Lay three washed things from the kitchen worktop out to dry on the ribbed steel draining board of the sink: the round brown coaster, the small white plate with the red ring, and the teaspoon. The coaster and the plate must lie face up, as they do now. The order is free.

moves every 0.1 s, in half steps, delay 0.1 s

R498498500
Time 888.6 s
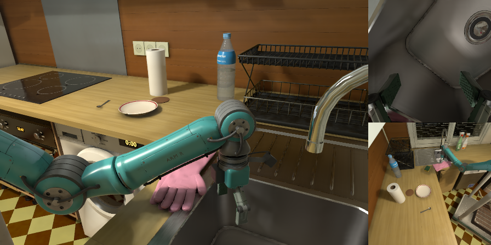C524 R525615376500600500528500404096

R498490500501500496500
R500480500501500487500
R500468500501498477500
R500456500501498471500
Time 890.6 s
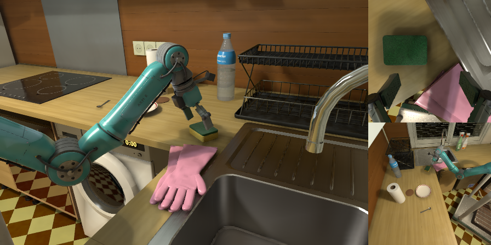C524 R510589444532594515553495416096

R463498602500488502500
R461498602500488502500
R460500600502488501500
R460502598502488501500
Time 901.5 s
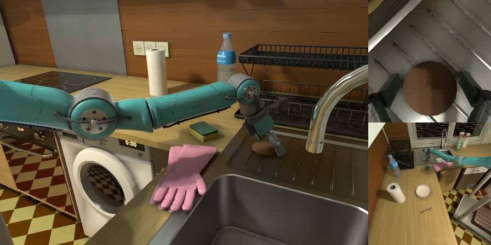C524 R566607435546588515531500405096

R496462501
R491446504
R483440508
R480448511
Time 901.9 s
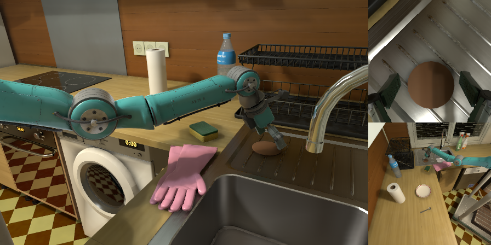C524 R566602436546588515531500405096

R480462513
R487480507
hold
hold
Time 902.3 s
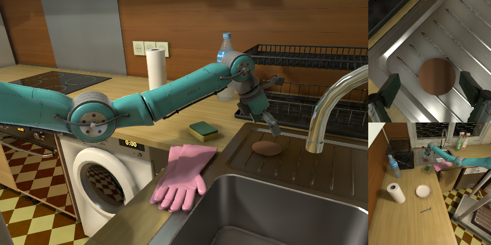C524 R562592438546587515531500405096

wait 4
R496498501
hold
hold
hold
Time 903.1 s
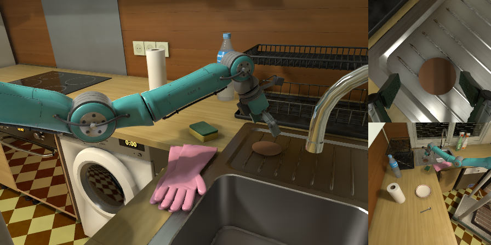C524 R562592438546588515531500405096

R482496512500496500460
R461494528500494500460
R443492545500490500460
R429492556499486502500
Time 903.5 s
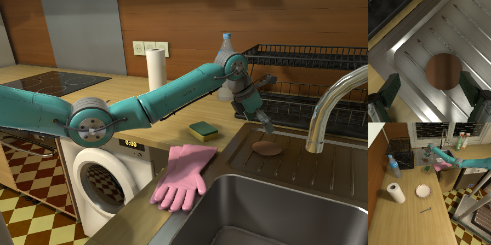C524 R556592443545588516534500406096

R422492562499484502460
R419492567500484502460
R417492565499484502463
R416492563499484502500
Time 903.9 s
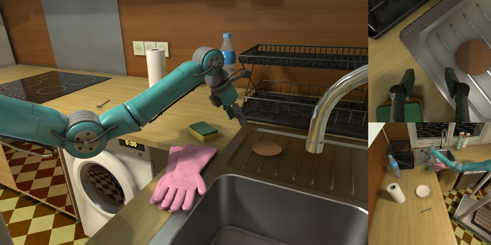C524 R539590457542588521545500411048

R416494563499484504500
R416494563499484504500
R416492563499484502500
R414494562499484502500
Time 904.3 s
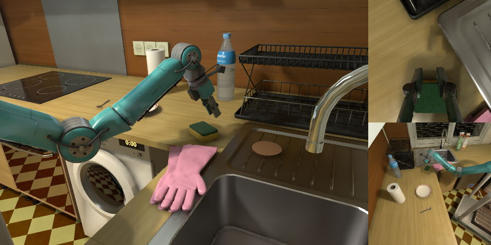C524 R521589471538589525555500417024

R414494560499484502500
R413496558499484502500
R413496558499484502500
R413498558499484504500
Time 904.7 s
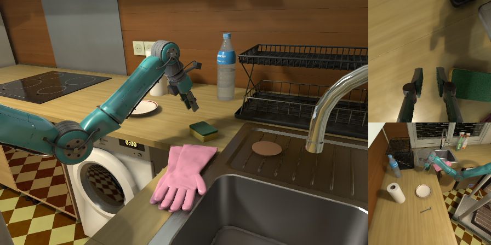C524 R504589483534590527564499423024

R413498558499484504500
R413496556499484502500
R410498555499484502500
R410498553499486502500
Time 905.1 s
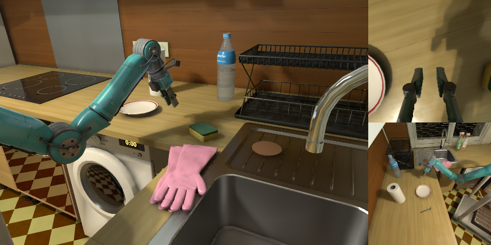C524 R485589497529591530573500431024

R410498553499486502500
R412498552499484502500
R411502550499484502500
R409502549499484502500
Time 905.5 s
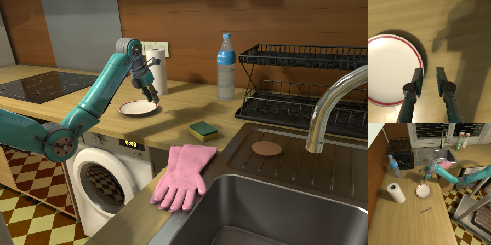C524 R465589509524592532580500440024

R409500549498484500500
R409500549498484500500
R406502547499484502500
R406502545499484502500
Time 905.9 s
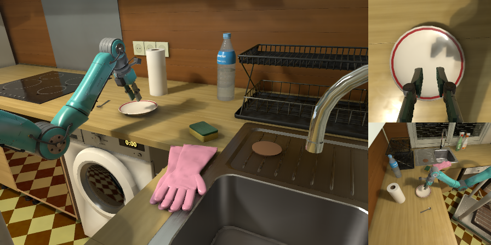C524 R445590521520592533587499451024

R408502545499484502500
R408504545499484502500
R407504543498484500500
R407502543498484500500
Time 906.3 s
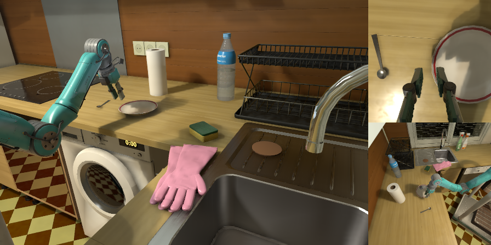C524 R421592533514593533593500463024

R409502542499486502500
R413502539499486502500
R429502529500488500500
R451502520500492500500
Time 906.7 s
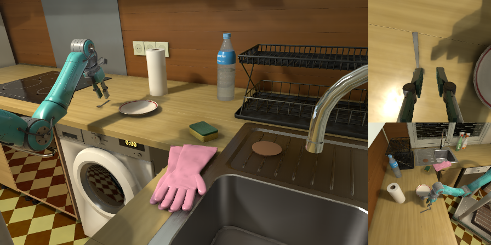C524 R404593541510594533596500473024

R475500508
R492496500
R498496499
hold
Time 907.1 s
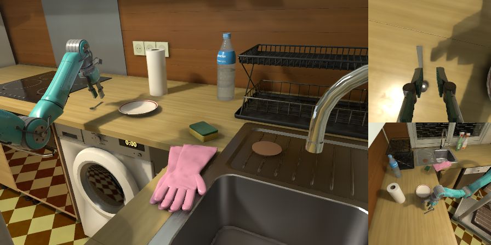C524 R397593544508594533597500476024

hold
R486498483500494500500
R470502470500486500500
R457508467500482500500
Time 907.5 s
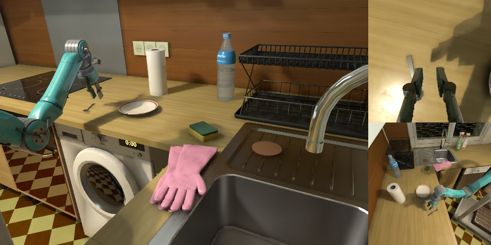C524 R395594542507594533598500479024

R452514472500480500500
R467524498500486500500
R485530524500494500500
R496526526
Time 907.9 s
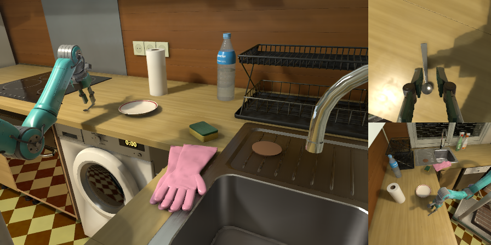C524 R387599540503594534600500491024

R499520515
R499518506
R499516502
R500506500
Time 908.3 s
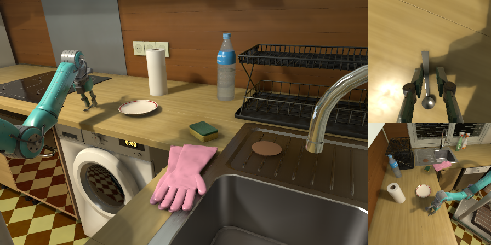C524 R387603544503594534600500491024

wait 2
R500504498500500500490
R500504498500500500490
R500504498500500500490
hold
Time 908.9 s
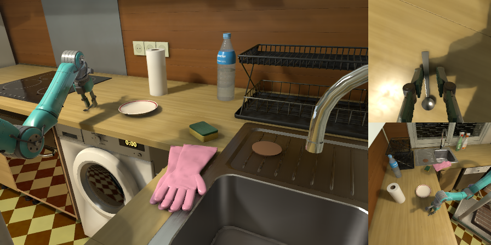C524 R387604544503594534600500491021

R498502499500500500485
hold
hold
hold
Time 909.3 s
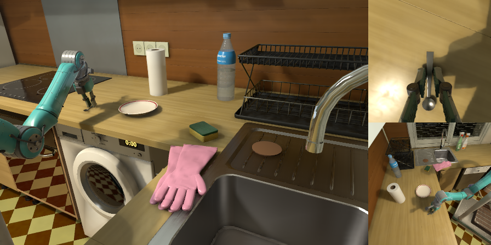C524 R387604544503594534600500491013

hold
hold
R500500498
R501484496
R502468493
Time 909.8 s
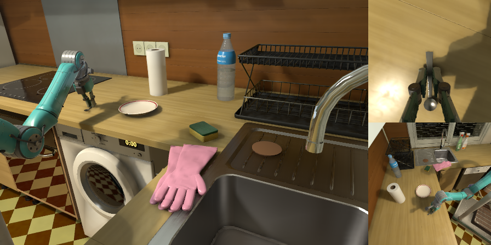C524 R387604544503594534600500492010

R506458492
R510460489
R506474492
R501488496
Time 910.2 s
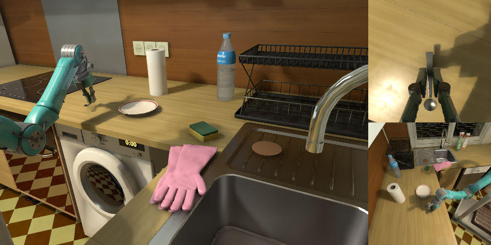C524 R388598543503594534600500491010

hold
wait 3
R499498496
hold
hold
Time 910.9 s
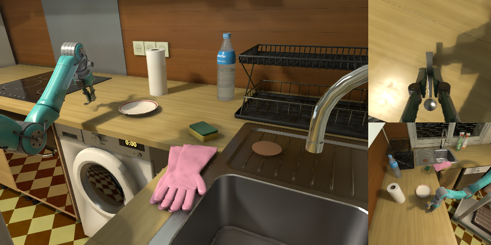C524 R389596542503594534600500491010

hold
R514482488502502500500
R531468476502504500500
R557466462504510499500
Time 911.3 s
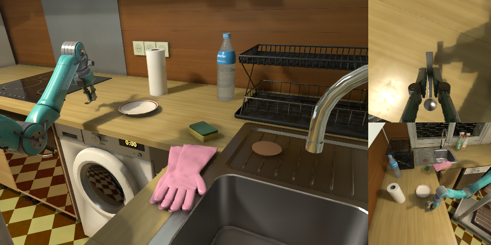C524 R391594541503594535600500490010

R575470451506518499500
R587480444506522499500
R591490443503524497500
R593494443503524497500
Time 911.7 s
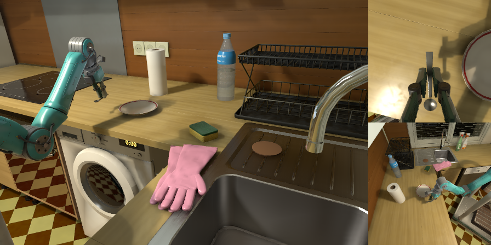C524 R406589532508592537598500479010

R593494443503524497500
R593492443502524500500
R591492443500524500500
R591494443500524498500
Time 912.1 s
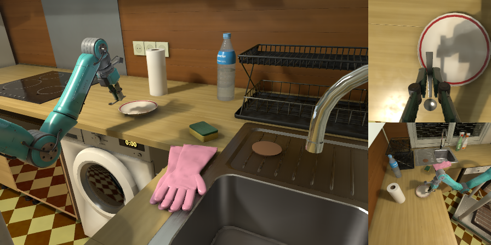C524 R427588519516591537592500461010

R593494443500524498500
R593494441500524500500
R591494441500524500500
R588494440500524500500
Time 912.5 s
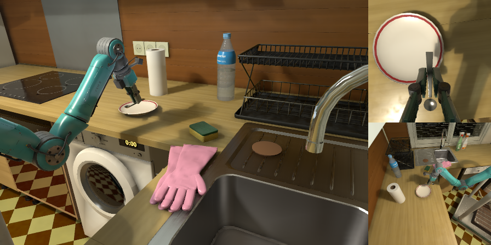C524 R451588505523592533582500443010

R588494438498524500500
R587496436496526501500
R587496436497526503500
R585496434497524503500
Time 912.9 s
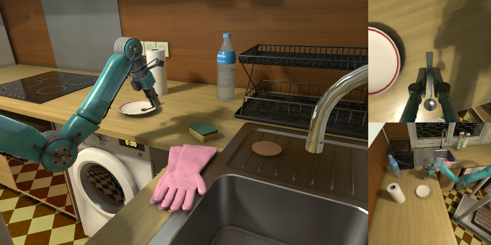C524 R471587491527592527570500428010

R585496432497524503500
R583498433497524503500
R582498431499524502500
R582498429498524500500
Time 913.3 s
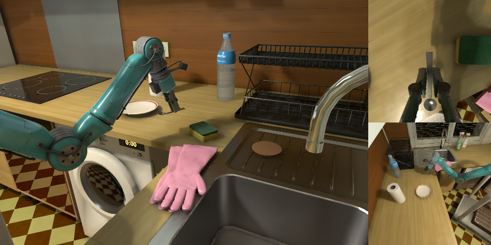C524 R491587476529594520555500417010

R582498429498524500500
R580500429500524500500
R579500426500524498500
R578500424500524498500
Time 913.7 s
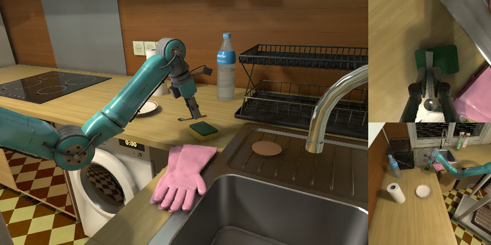C524 R507588462530594514541500409010

R576502424500524498500
R576500424500524498500
R574500425500524498500
R576500424501524498500
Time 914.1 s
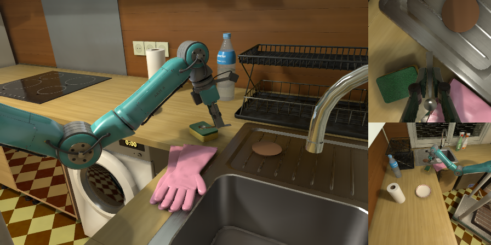C524 R527589443533594507521500402010

R576502424500524498500
R574502425500524500500
R572504425500524500500
R571518427500522498500
